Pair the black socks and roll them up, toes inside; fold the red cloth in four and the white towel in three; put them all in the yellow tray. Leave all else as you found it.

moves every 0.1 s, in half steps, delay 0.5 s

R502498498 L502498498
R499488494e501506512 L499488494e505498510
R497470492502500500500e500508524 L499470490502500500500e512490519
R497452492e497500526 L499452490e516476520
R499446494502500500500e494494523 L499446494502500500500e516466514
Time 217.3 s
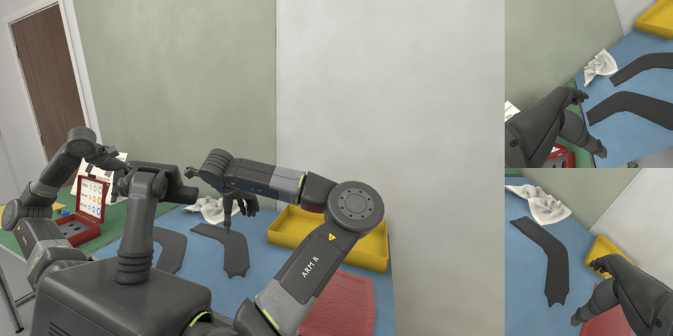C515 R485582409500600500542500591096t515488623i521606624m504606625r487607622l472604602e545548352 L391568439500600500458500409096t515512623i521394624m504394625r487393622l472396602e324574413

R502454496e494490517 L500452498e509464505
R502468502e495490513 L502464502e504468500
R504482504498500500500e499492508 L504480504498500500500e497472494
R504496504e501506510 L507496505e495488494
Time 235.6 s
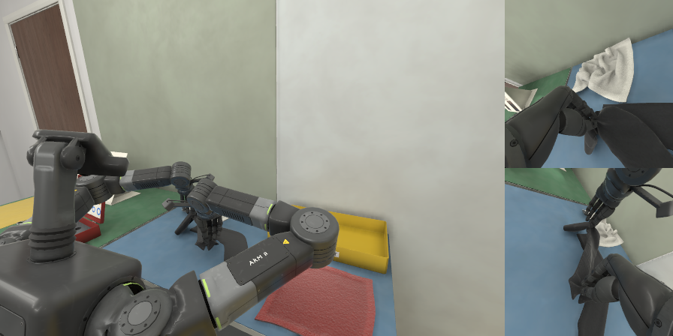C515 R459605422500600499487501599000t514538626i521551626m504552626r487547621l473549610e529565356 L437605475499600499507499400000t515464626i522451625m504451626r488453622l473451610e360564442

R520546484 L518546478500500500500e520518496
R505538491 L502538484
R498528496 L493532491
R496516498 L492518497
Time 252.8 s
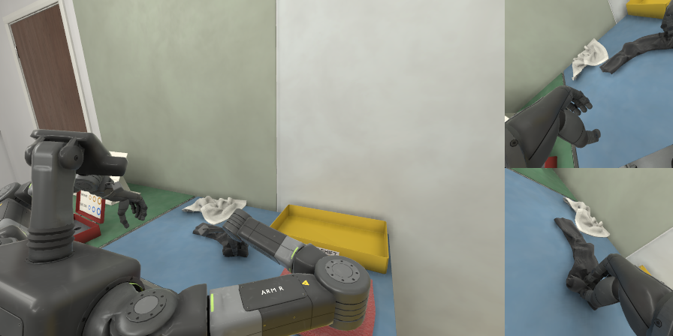C515 R480621431499599515489485598003t515533625i521551626m504552626r487548622l472549609e537581341 L391594438500600500454500411044t515483624i521424625m504423625r487423622l473421610e304568426

R489504547465488492500m500496498
R489516545467488491500
R488522543471488491500
R491520533477490492500
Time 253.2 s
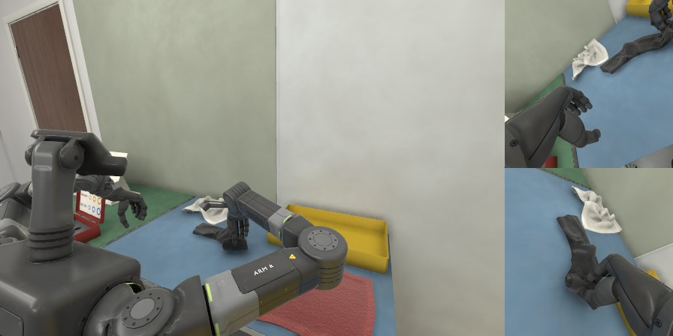C515 R479614436502599490484511598003t515533626i521552626m504552626r487548622l472549609e531573355 L391594438500600500454500411044t515483624i521424625m504423625r487423622l473421610e304567426

R494512521485494495500
R499504508494496499500t500511497
hold
hold
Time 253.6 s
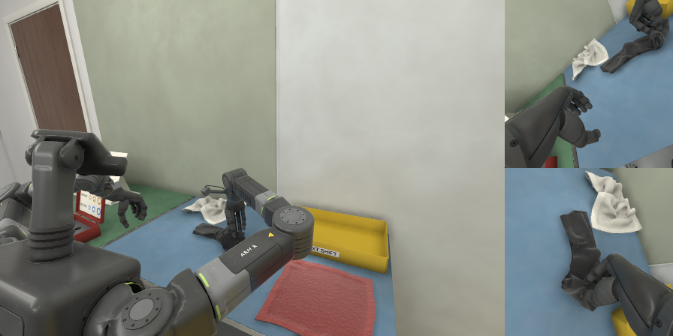C515 R477614445509593465476536590003t515533626i521552626m504551626r487548622l472549609e519570373 L391594438500600500454500411044t515483624i521424625m504423625r487423622l473421610e304567426

hold
R500498498
Ri500494498l500501500
R500498500502500500500t500504498i500501500m500504500r499507501l498506501
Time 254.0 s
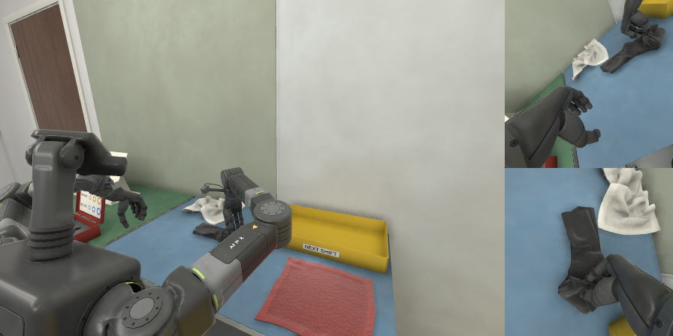C515 R476617450515588454473548583003t515533626i521551626m503551626r487548622l472549609e510570382 L390594438500600500454500411044t515483624i521424625m504423625r487423622l473421610e303567426

R500498502504500502500t500492499i500518502m500512500r499516501l497519502e500494500
R498496504506500501500t500483499i499522500m501522500r499525500l499525500
R499496506508500501500t500482499i500522498m501517499r500519500l501520499
R497496508508500503500t500489500i500512498m500514500r502510499
R497496510510502503500t500496500m500507500r501508499l502508499
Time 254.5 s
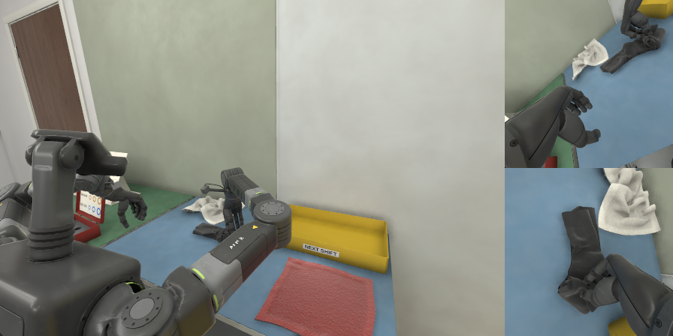C515 R476617450515588455473548584003t515533626i522552626m503552626r487548622l472549610e510570382 L390594438500600500454500411044t515483624i521424625m504423625r487423622l473421610e303567426

R497494510513502505500
R497492506513500505500
R498486502519500506500
R500480498525500507500
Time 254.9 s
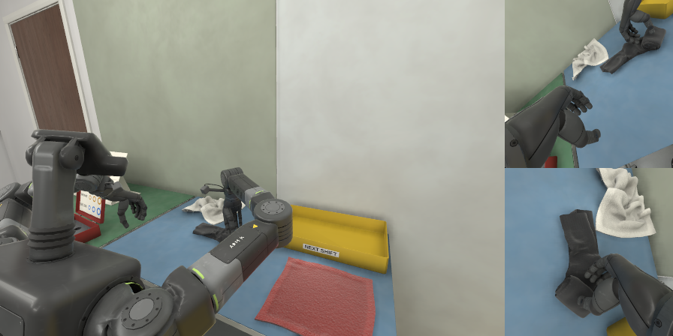C515 R475617452514590459472544586042t515517624i521575626m504573625r487573622l471575610e510569382 L390594438500600500454500411044t515483624i521424625m504423625r487423622l473421610e303567426

R503472492531500511500
R507470485535498512500
R511478473535498512500
R514486464535498512500
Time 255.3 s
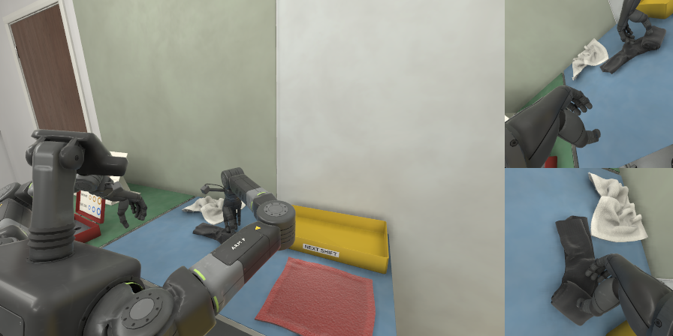C515 R474616455511594467471535589048t515515625i521578625m504578626r487579621l472581609e512570380 L390594438500600500454500411044t515483624i521424625m504423625r487423622l473421610e303567426

R516494456535496512500
R517498452537496512500
R515506452533496513500
R514510456529496513500e532528418
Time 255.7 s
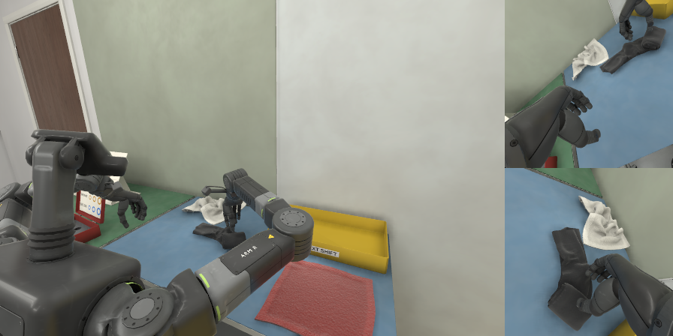C515 R475611454504599489469511594048t515515625i521578625m504578626r487579621l472581609e520571372 L391594438500600500454500411044t515483624i521424625m504423625r487423622l473421610e303567426

R509522467521496510500
R506532479513498505500
R501540492
R500542498
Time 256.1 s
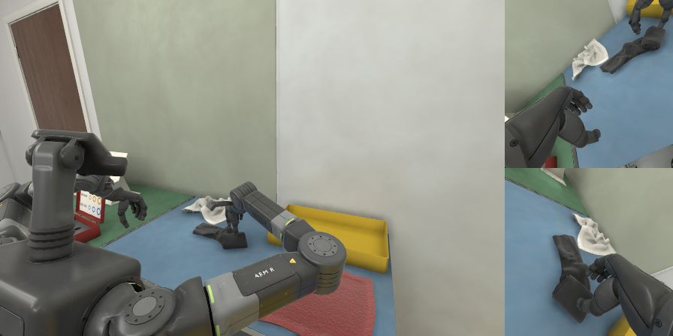C515 R477610447496599513467487594048t515515625i521578625m504578626r487579621l472581609e532577354 L391594438500600500454500411044t515483624i521424625m504423625r487423622l473421610e303568426

R500532498500500500500
R500520498
R500510498
hold
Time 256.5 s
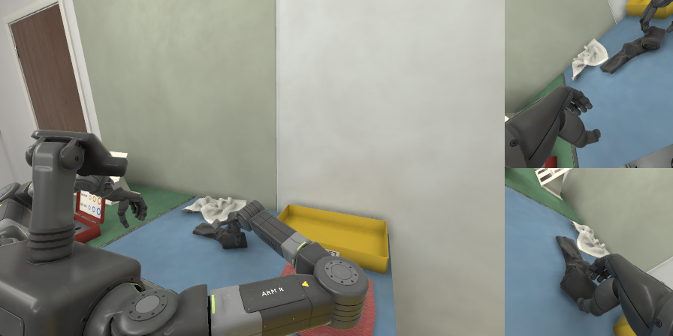C515 R479615441490595529467469589048t515515625i521578625m504578626r487579621l472581609e537583341 L391594438500600500454500411044t515483624i521424625m504423625r487423622l473421610e304568426

hold
hold
hold
hold
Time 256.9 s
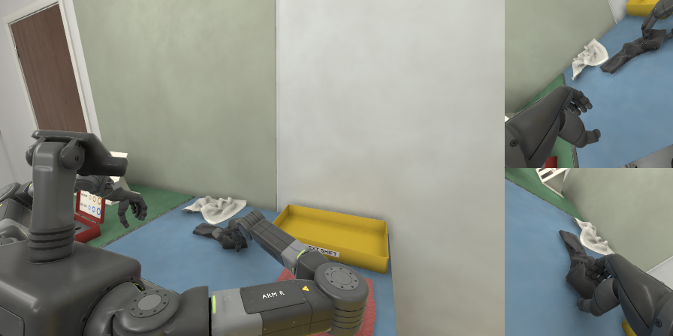C515 R479621441489595530467469589048t515516624i521578625m504578626r487579621l472581609e537586340 L391594438500600500454500411044t515483624i521424625m504423625r487423622l473421610e304568426

Rt500503500i500497500m500497500r500497500l500498500
Rt500506500i500495500m500494500r500495500l500496500
R498506502i500495500r500495500l500496500
Rt500504500i500495500m500494500r500495500l500496500
Rt500504500i500495500m500494500r500495500l500495500
R500504500i500495500m500494500r500495500
R498506502t500504500i500494500m500494499r500495500l500495500
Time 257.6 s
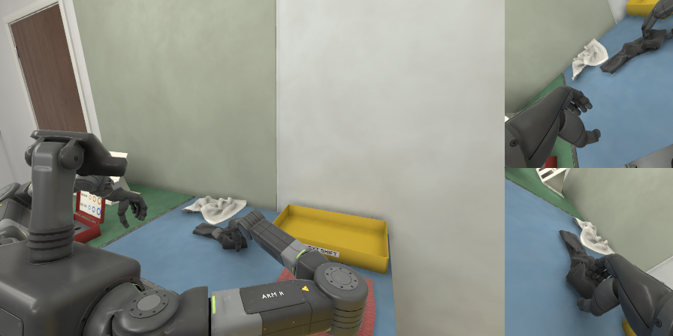C515 R479621441490595529467469589045t515517624i521577625m504577626r487577622l472580609e537586340 L391594438500600500454500411044t515483624i521424625m504423625r487423622l473421610e304568426

R498506502t500504500i500494500m500493499r500495500l500495500
R498506502t500504500i500494499r500495500l500495500
Rt500504500i500493500m500494500r500495500l500495500
R500508500t500504500m500494500r500495500l500495500
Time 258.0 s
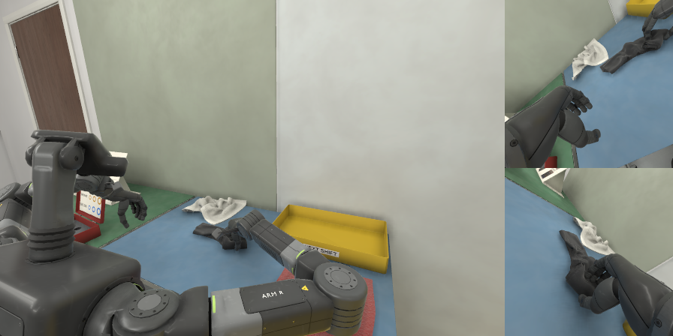C515 R479622441490595529467469589032t515523624i521571626m504570626r487571622l472574609e536587340 L391594438500600500454500411044t515483624i521424625m504423625r487423622l473421610e304568426

R500508500t500504500i500494500m500494500r500495500l500494500
R500510500t500505500i500492499m500499499r500495500l500494500
R500510500t500506500i500491499r500495500l500494500
R500510500t501507500i499496499r500494500l500494500
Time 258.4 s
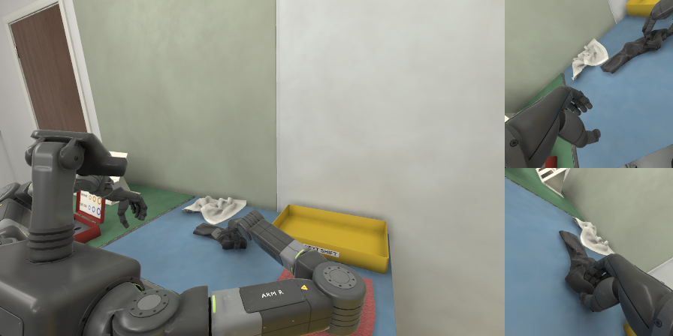C515 R479622442489595530466468589022t515527624i521565625m504564625r487564622l472568609e536587341 L391594438500600500454500411044t515483624i521424625m504423625r487423622l473421610e304568426

R500510500t501507499r500494500l501494500
R500510500i499492498m500499500r500496499l501498500
R500510500t501511496i500489497m500498499l500499500
R500510502t502516495i499486496m500496499
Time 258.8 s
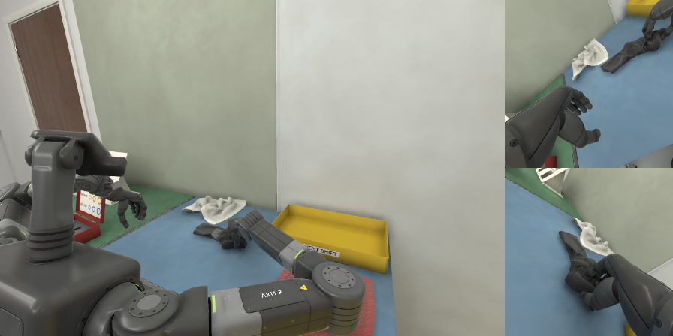C515 R478622443489595531466468588017t514530625i522561627m504562625r487559622l472560609e536587341 L391594438500600500454500411044t515483624i521424625m504423625r487423622l473421610e304568426

R500510500t502517495
Rt502515495i499487496
hold
Rt503515495m500497499r501497500
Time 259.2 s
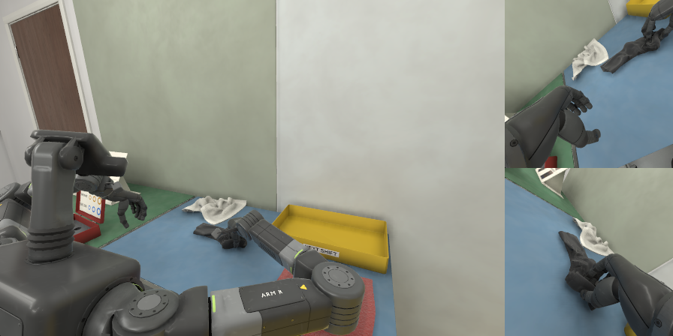C515 R478622443489595530466468589013t514533625i521561627m504562625r487555622l473555609e536587342 L391594438500600500454500411044t515483624i521424625m504423625r487423622l473421610e304568426

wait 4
R500498500494498499500t502513496
R498494504485496495500t502511496i499489496
R497484508477494490500t502510497i499489497m500498500
R495470513471490487500t502509497i499490497r500498499
R492462517468486485500t501509498i500491498
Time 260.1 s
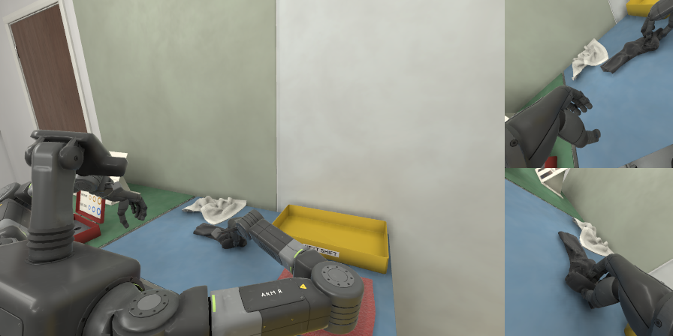C515 R478622443489595531467468588010t514535624i521559627m504561625r487554623l472554609e536587342 L391594438500600500454500411044t515483624i521424625m504423625r487423622l473421610e304568426

R488462521468482485500l500499500
R487468526470480485500t501509498
R485476530474478485500r500498499l501499500
R483480532474476483500l501499500
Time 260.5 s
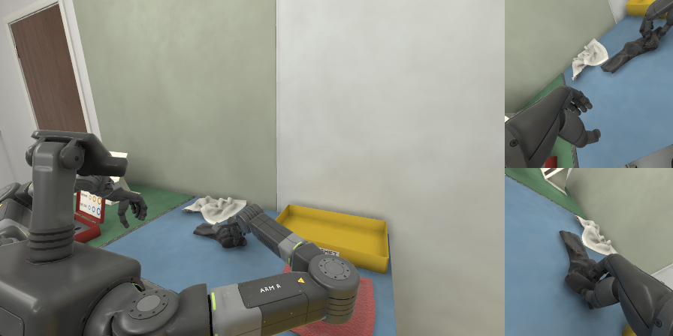C515 R478620444492597522463476590009t514535624i521558626m504560625r487554623l472554609e535584347 L391594438500600500454500411044t515483624i521424625m504423625r487423622l473421610e304568426

R481484532476474482500
R479492530478474484500
R477502529480472482500
R475510527482470482500
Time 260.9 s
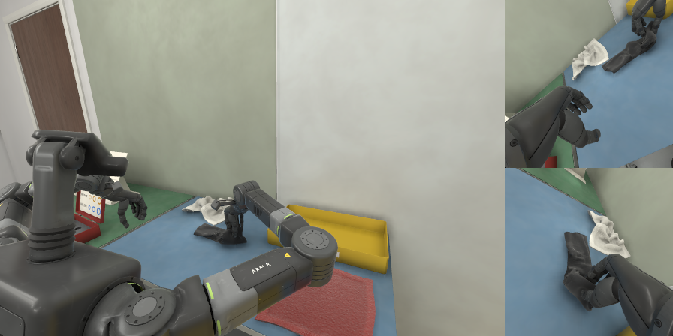C515 R477614448501600499451501587009t514534625i522557627m504560625r487553622l472554610e528576361 L391594438500600500454500411044t515483624i521424625m504423625r487423622l473421610e304568426

R473516527484470482500
R473520527486472481500
R474520523488472483500
R482514516491478489500
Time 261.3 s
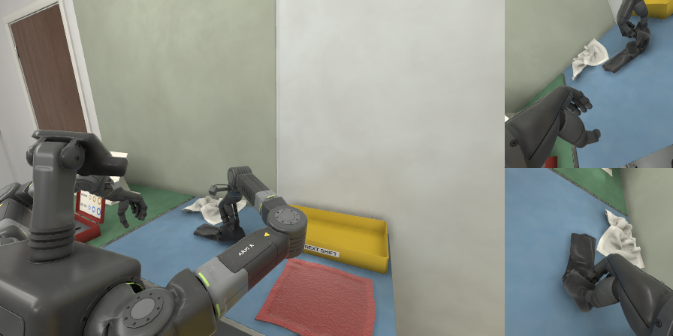C515 R473611455514597483438522575009t514534625i522556627m504559625r487552622l473553610e515571377 L391594438500600500454500411044t515483624i521424625m504423625r487423622l473421610e304568426

R489508509493486493500
R496502502498494496500
hold
hold
